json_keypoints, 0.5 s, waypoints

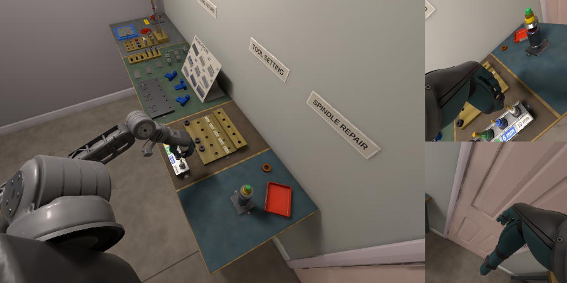R 344 -400 484, 0 0 -100, 100 0 0, 96, tips 15 -12 123, 21 106 124, 4 106 125, -13 107 122. L 264 458 129, 0 1 -100, -98 19 0, 19, tips 15 -30 124, 24 -64 125, 6 -63 125, -10 -43 56. Base. Head 63 56. Camera 192 63 782, 25 50 -83, 89 -45 0
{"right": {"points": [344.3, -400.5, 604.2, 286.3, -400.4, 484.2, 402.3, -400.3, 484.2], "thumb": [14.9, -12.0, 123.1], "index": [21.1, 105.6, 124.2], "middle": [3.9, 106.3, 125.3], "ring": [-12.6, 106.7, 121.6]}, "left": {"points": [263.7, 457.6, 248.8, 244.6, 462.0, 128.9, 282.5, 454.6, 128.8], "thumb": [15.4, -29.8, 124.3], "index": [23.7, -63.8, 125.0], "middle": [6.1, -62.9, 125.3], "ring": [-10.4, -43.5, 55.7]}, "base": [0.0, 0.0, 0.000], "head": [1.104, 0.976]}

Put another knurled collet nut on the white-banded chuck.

{"right": {"points": [344.6, -400.4, 604.7, 286.5, -400.4, 484.8, 402.5, -400.3, 484.6]}, "left": {"points": [247.1, 459.4, 244.7, 234.7, 462.3, 124.8, 258.3, 457.7, 124.6], "thumb": [15.5, -43.7, 120.5], "index": [22.7, -58.5, 123.4], "middle": [5.9, -55.6, 122.5], "ring": [-10.4, -43.0, 55.7]}}
